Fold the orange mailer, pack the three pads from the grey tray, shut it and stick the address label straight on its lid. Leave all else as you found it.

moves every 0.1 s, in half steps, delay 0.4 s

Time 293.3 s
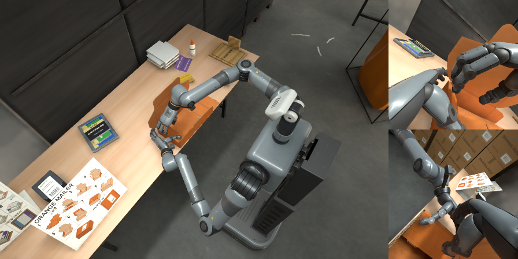C559 R452802432488599508438499421056t517511623i527583625m506583624r484583621e553750482 L449816434535528589593499463096t517534608i531374609m506372611r480372607e504812307

R490508507 Li500500501
Lt487497499
hold
Lt487496499
hold
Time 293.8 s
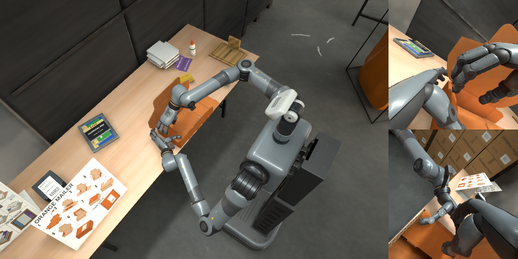C559 R452802432487599507439498421056t517511623i527583625m506583624r484583621e553751482 L449816434536528589593499463096t517534608i531374609m506372611r480372607e504812307

hold
R493514505
R493528505
R492540506
R492546506
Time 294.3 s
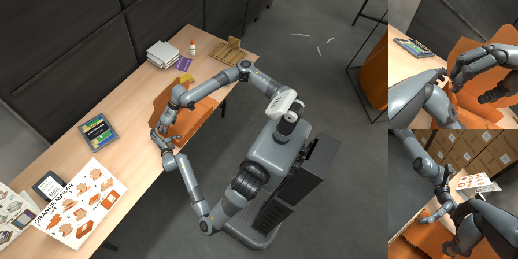C559 R451802432487599507439498421056t517511623i527583625m506583624r484583621e553751482 L449816434535528589593499463096t517534608i531373609m506372611r480372607e504812307

R492544506502500496500
R494540502507500493500t500501500i500499500m500499500r500499500
R493534500509500491500 L494518502i500502501
R494532502509500491500 L492508499503504505500
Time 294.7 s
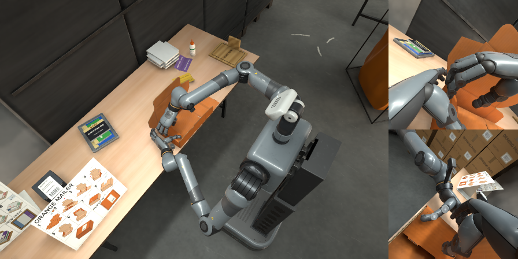C559 R451808433487599507439498421056t517511623i527583625m506583624r484583621e552753482 L449816434535528589593499463096t517534608i531373609m506372611r480372607e504812307

R494534502509500491500i500499500m500499500r500499500 L489500495
R496532501509500491500e484498484 L489492495505504507500t489498498i500501500
R499520498505500494500 L491488494505504507500t492499498
R500508500 L493486493503504505500t495501497
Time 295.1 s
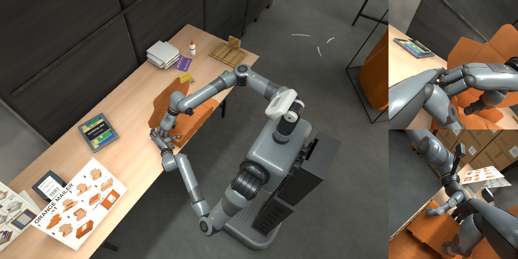C559 R450816433492599512439505421055t517511623i527582625m506583624r484583621e550756479 L449815434536528589593499463096t516534608i531373609m506372611r480372607e504812307

R501502502502500499500t500501500 L494488495t497502497
R501502502i500498500 L497494500t502504497
Lt504505496
Ri500498500 Lt507505497
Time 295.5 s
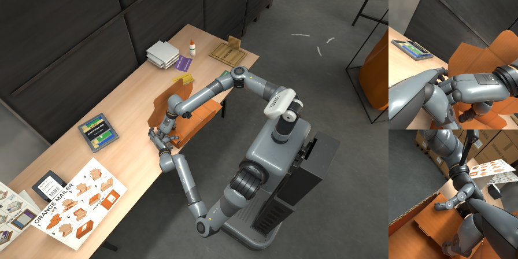C559 R450821433497599517439512422055t517511623i527583625m506582624r484582621e546756476 L447813432537527589592500461096t508530610i531374609m506372611r480372607e501809305

Lt508504499i500499500
Ri500498500 Lt506503499
R502500499
R503498498
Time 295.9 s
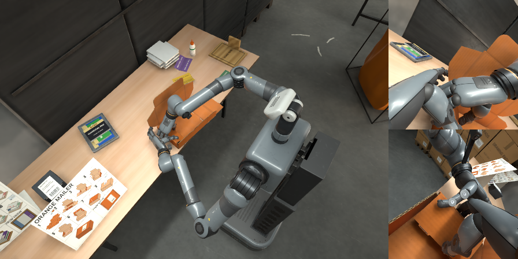C559 R450821433498598517439512422054t517511623i527582625m506582624r484582621e546756476 L446812432538527589592502460096t509531609i531374609m506372611r480372607e499807304

R503498498 Lt501500500
hold
R502500499t500502500
Li500501501
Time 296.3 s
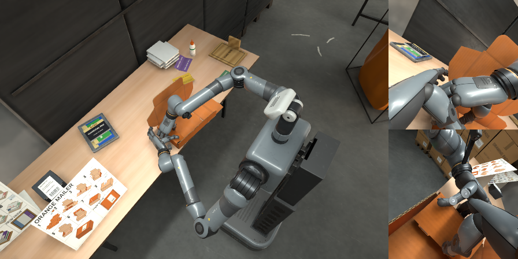C559 R450821433498598517439512422054t517511623i527582625m506582624r484582621e546756476 L446812432538527589592502460096t516534608i532373609m506372611r480372607e499807304

hold
hold
R499510498t500501500i500499500r500495500
R497522495500500497500t501512500i500494500m500497500r501494500 Li500501500
R497524495t500509500i500495500 Li500502500
